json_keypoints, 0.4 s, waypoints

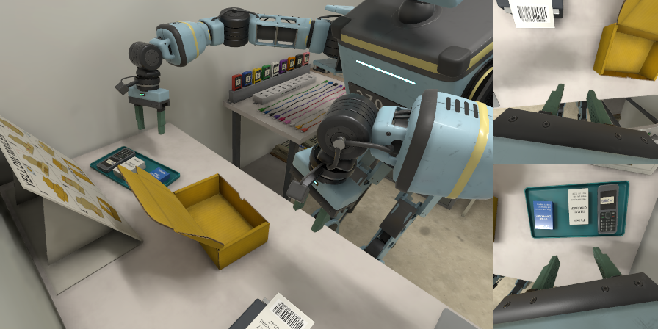R 655 -386 912, 13 12 -98, 60 -80 -2, 64. L 512 171 973, 0 -17 -99, 3 -99 17, 44. Base. Camera 817 442 1380, -42 -68 -60, -86 51 3
{"right": {"points": [639.9, -400.1, 1030.4, 629.8, -352.0, 913.1, 680.7, -419.1, 911.5]}, "left": {"points": [511.9, 191.5, 1091.3, 513.0, 139.9, 978.4, 510.8, 202.6, 967.7]}, "base": [0.0, 0.0, 0.000]}

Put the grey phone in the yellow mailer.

{"right": {"points": [653.4, -451.2, 1013.1, 650.7, -406.6, 894.0, 686.6, -482.7, 894.4]}, "left": {"points": [512.1, 191.5, 1090.6, 513.2, 140.2, 977.5, 511.0, 202.9, 967.0]}, "base": [0.0, 0.2, 0.000]}
